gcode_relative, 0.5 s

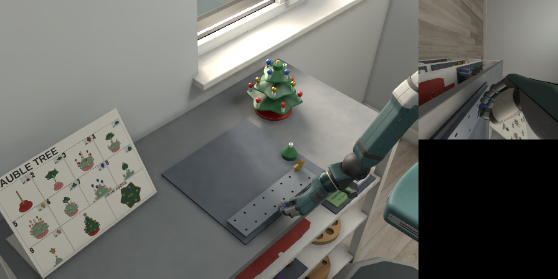R 346 382 63, 71 12 -69, -18 98 -2, 9, tips 16 34 124, 24 58 126, 6 56 125. Camera -146 1190 1195, 52 -52 -68, -71 -71 0

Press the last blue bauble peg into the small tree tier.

G91 G1 X31.6 Y-14.3 Z3.6 A-18.7 B1.4 C6.7 S0.0
M100 (thumb) 1.0 3.1 -1.1
M100 (index) -0.1 -1.0 0.1
M100 (middle) -0.3 -2.1 -1.1
